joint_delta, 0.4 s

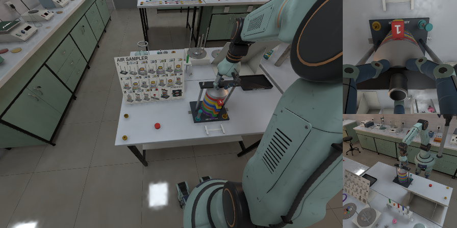R joints 18 12 98 3 59 -71, 448 -146 245, 4 -1 -100, 62 78 2, 45, tips 0 -27 144, 21 7 145, -38 20 147. Torso joints 271. Base. Head -12 56. Camera 42 195 679, 55 -12 -83, -21 -98 0

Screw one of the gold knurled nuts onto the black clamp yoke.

R500500500500501500544t500477502i523518501m489508499 B500500500
